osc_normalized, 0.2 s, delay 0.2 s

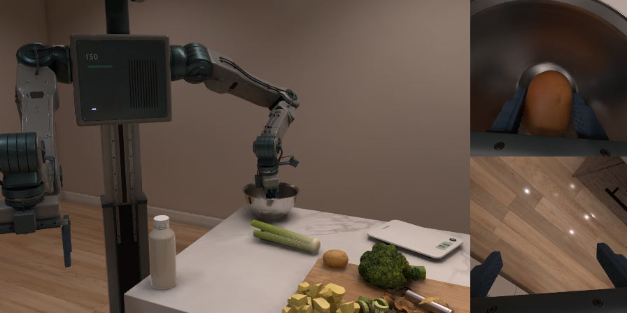R 724 -239 165, 0 0 -100, 0 100 0, 110. L 254 444 35, -8 13 -99, 96 -25 -11, 51. Camera 1569 -141 552, -92 32 -23, 33 94 0

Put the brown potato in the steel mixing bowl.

[0.000, 0.000, 0.000, 0.000, 0.000, 0.000, -1.00, 0.002, -0.001, 0.001, 0.000, 0.000, 0.000, -0.23]
